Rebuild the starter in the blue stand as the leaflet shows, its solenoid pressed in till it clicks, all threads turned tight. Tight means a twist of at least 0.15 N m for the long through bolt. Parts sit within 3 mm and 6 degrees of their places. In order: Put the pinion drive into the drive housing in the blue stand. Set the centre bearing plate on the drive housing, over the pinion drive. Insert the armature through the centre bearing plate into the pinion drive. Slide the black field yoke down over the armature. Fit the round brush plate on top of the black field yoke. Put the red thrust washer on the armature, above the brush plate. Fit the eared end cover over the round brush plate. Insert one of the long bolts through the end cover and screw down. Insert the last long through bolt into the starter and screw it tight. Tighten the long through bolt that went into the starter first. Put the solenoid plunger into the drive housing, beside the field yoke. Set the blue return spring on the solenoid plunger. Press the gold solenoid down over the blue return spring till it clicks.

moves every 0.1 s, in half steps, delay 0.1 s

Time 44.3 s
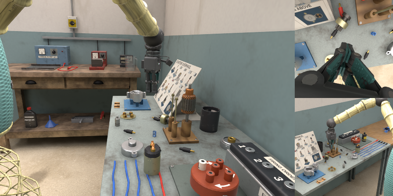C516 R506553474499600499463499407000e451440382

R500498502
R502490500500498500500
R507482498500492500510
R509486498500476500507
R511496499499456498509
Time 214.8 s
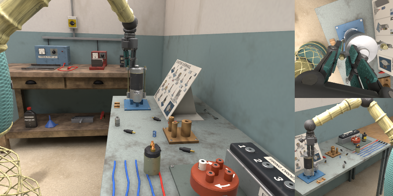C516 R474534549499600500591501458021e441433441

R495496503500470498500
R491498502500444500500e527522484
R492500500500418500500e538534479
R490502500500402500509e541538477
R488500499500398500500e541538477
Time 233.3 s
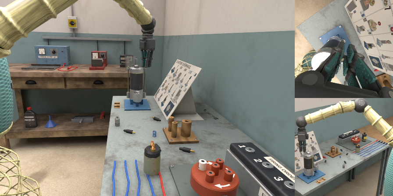C516 R500534552499600500572501430009e449444447

R501502488498610500500e461468523
R499502487498610501500
R497502489498608501500
R493500488498608500500e453468531
R490500489498610500500e450470533
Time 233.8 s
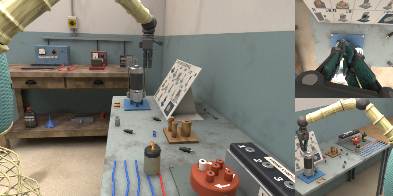C516 R501534548499600500477500403009e439436453

R488500491498610501500e449472539
R487500495498608501500e446474542
R484500496498608501500e443478546
R486500499500598500500e446484542
R487500501500580500500e456490536
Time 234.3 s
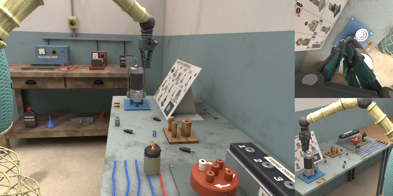C516 R498534546499600500405499468009e426429463

R489500501500566500500e465494532
R491500504500560500500
R491500504500560500500
R490500506500560500500
R492500506500554500500
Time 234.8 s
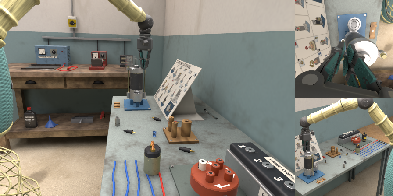C516 R496534546500600500404500527009e415427471

R495500505500542500500
R495500505500528502500
hold
R498500501500504500500
hold
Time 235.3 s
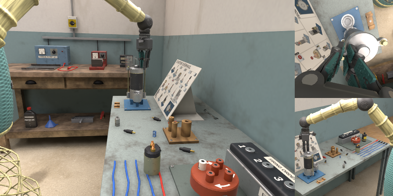C516 R495534547499600499415500552010e410427477

hold
R498500501500500500510
R498500501500500500506
hold
R500500500
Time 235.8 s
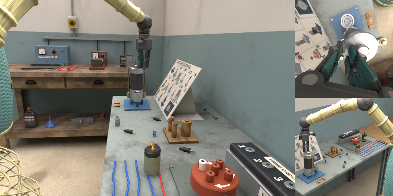C516 R495534547500600499415500553016e410427477

hold
hold
hold
R499478498e503492488
R499458496
R496454491500496500500
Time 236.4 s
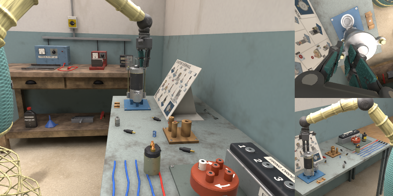C516 R495531547500600499415500552016e410427476

R490470483500492502503
R486490472500478502500
R484504459498464501503
R478520439498452501500
R471534427496444501504
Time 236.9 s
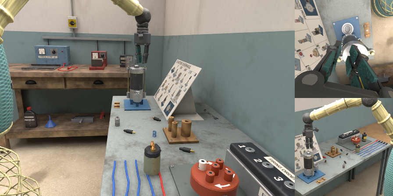C516 R492527539499600498406500534022e408421469

R467544417496440501500e516472430
R466546413496436501504e520474422
R467546411496434501500e517476424
R465546411494434500503e517480426
R464544413494434499500e517482426
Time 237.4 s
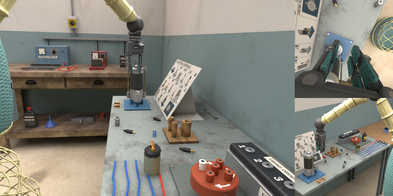C516 R483539516501600495403499476033e412413450

R465546411494434499504e515486425
R467544411496436499500e514488427
R467546411496436499504e514492427
R466546413495436497500e512492429
R464546413495434495503
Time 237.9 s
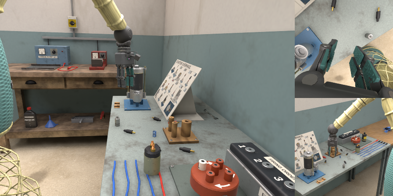C516 R474552492506600494436499424042e416410429

R464546413497434495500
R466544415497436497503e511500431
R472544429499444498500
R481544446499454498500
R486546466499472498500
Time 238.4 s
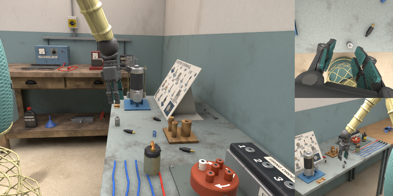C516 R465564470512599498488500401048e419409412

R489546479498488500500
R495542488e517512531
R500536494e517512531
R500520498e507506520
Re502502509
